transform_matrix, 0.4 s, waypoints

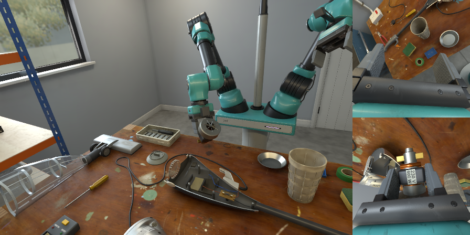R 664 -91 148, 28 22 -93, -78 63 -9, 50. L 525 298 409, 75 -11 -66, -56 -64 -53, 94. Camera 1312 215 540, -76 -50 -41, -51 85 -11
right matrix: -0.564 -0.775 0.285 0.664 -0.748 0.625 0.221 -0.091 -0.349 -0.089 -0.933 0.148; gripper: 0.050
left matrix: 0.364 -0.555 0.748 0.525 -0.759 -0.642 -0.107 0.298 0.539 -0.529 -0.655 0.409; gripper: 0.094

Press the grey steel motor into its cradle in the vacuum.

right matrix: -0.942 -0.252 0.219 0.688 -0.175 0.932 0.317 -0.080 -0.285 0.261 -0.923 0.156; gripper: 0.040
